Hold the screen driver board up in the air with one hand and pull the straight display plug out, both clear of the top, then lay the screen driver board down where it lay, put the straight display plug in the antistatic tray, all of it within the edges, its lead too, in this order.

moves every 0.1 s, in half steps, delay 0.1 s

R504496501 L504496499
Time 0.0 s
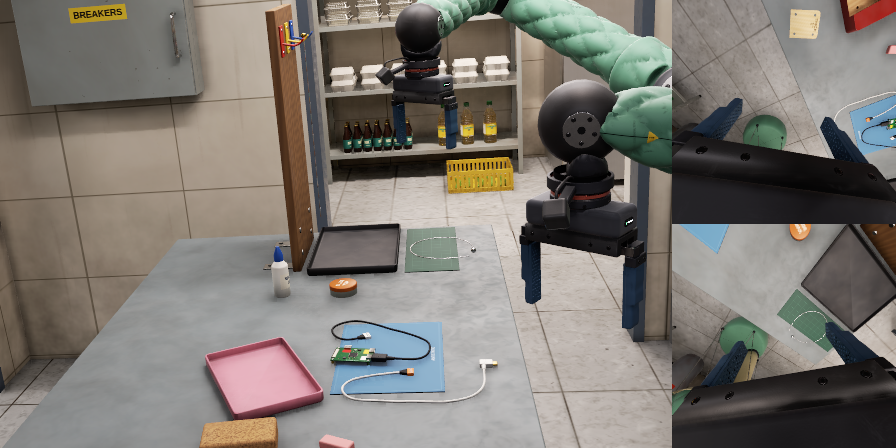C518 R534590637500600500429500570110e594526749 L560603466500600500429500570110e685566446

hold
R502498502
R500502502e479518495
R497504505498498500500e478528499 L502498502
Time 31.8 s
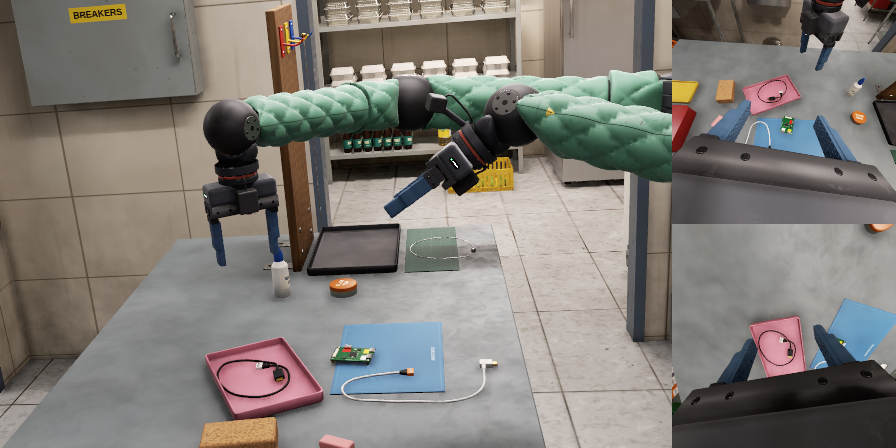C518 R453616570500600500592500539080e532573669 L513591543418557508520514597089e659575465

hold
hold
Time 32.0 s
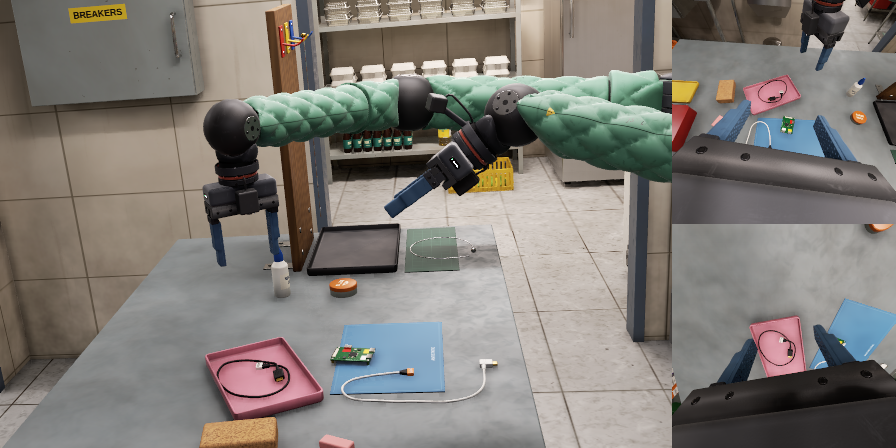C518 R453616570500600500592500539080e532573669 L513591543418557508520514597089e659575464

hold
hold
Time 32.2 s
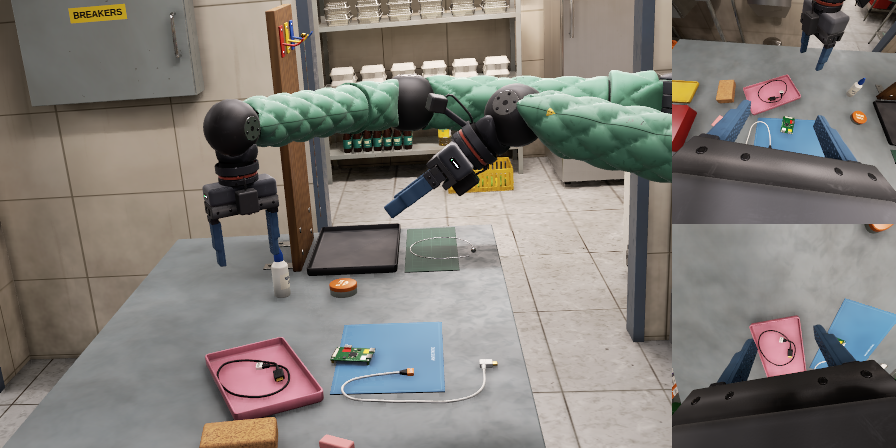C518 R453616570500600500592500539080e532573669 L513591543418557508520514597089e659575464

hold
hold
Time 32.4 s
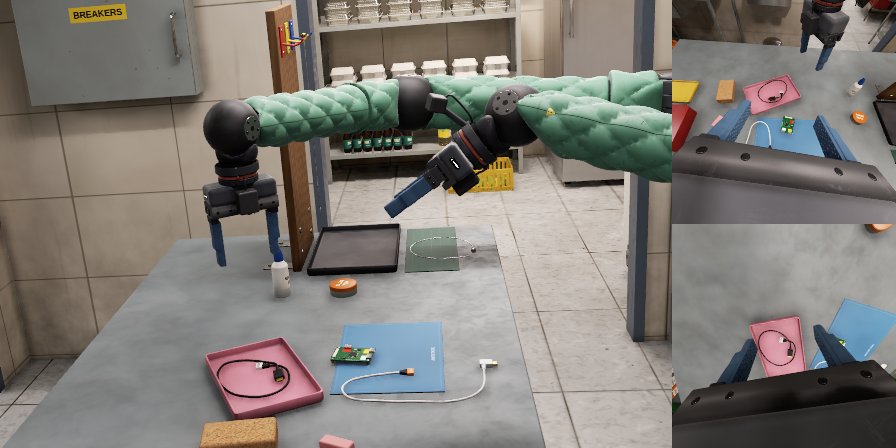C518 R453616570500600500592500539080e532573669 L513591543418557508519514597089e659575464

hold
hold
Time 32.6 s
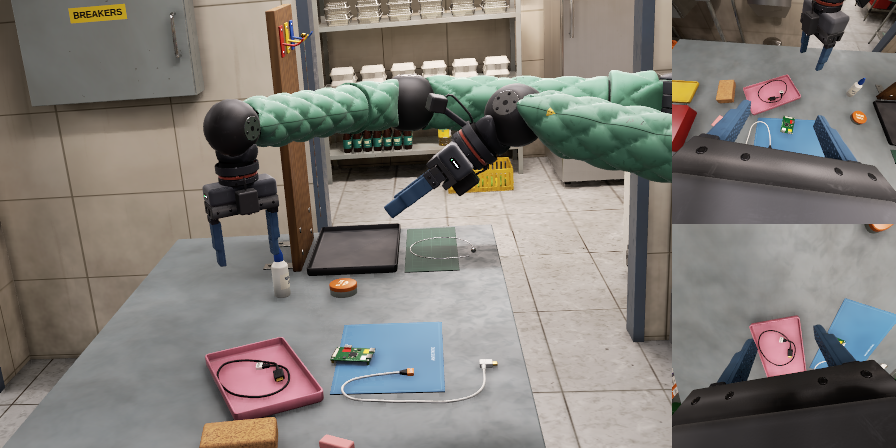C518 R453616570500600500592500539080e532573669 L513591543418557508520514597089e659575464

hold
hold
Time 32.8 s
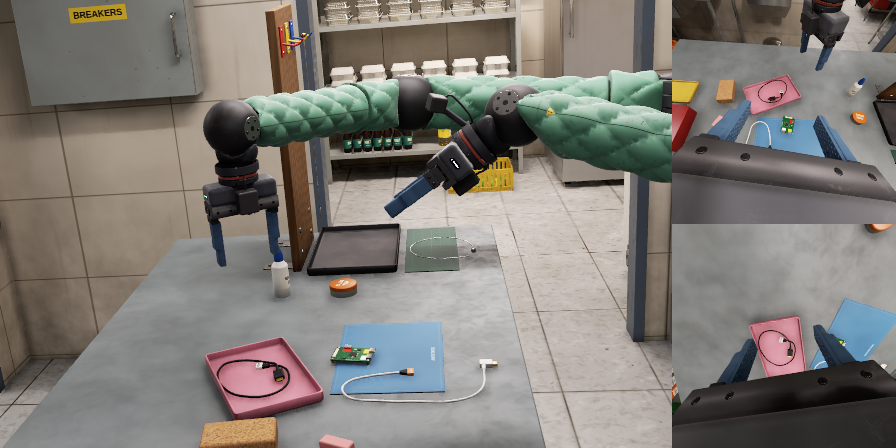C518 R453616570500600500592500539080e532573669 L513591543418557508520514597089e659575464

done
